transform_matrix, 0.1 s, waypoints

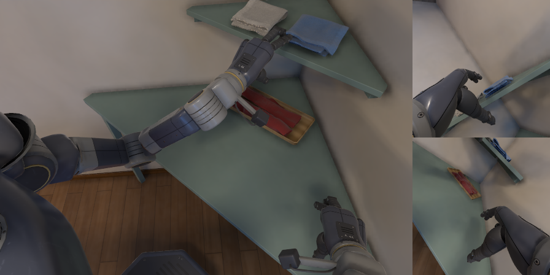R 417 -277 192, 16 7 -99, 89 42 17, 96, tips 15 -9 124, 24 104 125, 6 104 126, -10 40 66, -21 39 59. L 633 14 382, 86 0 -52, -52 0 -86, 96, tips 15 9 124, 24 -103 125, 6 -103 126, -10 -40 66, -22 -39 59. Base. Camera 147 -219 776, 42 42 -81, 66 -75 -5
right matrix: -0.424 0.892 0.156 0.417 0.906 0.418 0.072 -0.277 -0.001 0.171 -0.985 0.192; gripper: 0.096; thumb: 0.015 -0.009 0.124; index: 0.024 0.104 0.125; middle: 0.006 0.104 0.126; ring: -0.010 0.040 0.066; little: -0.021 0.039 0.059
left matrix: 0.002 -0.518 0.855 0.633 -1.000 0.002 0.004 0.014 -0.004 -0.855 -0.518 0.382; gripper: 0.096; thumb: 0.015 0.009 0.124; index: 0.024 -0.103 0.125; middle: 0.006 -0.103 0.126; ring: -0.010 -0.040 0.066; little: -0.022 -0.039 0.059
base: 0.000 0.000 0.000

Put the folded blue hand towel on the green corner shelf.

right matrix: -0.429 0.891 0.152 0.417 0.903 0.421 0.079 -0.277 0.006 0.171 -0.985 0.192; thumb: 0.015 -0.012 0.123; index: 0.023 0.106 0.125; middle: 0.006 0.106 0.125; ring: -0.010 0.041 0.065
left matrix: -0.012 -0.534 0.846 0.623 -1.000 0.012 -0.007 0.024 -0.007 -0.846 -0.534 0.380; thumb: 0.015 0.012 0.123; index: 0.024 -0.105 0.125; middle: 0.006 -0.106 0.126; little: -0.021 -0.039 0.059
base: 0.000 0.000 -0.001
